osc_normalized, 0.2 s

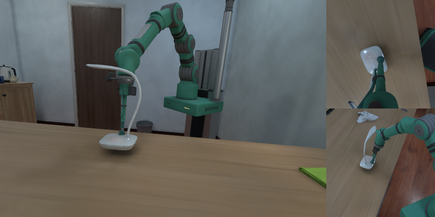R 647 165 56, 14 14 -98, -81 -56 -19, 0. Camera 911 694 304, -66 -72 -22, -75 66 7

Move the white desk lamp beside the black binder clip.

[-0.004, -0.043, -0.093, 0.002, 0.001, -0.007, 1.00]
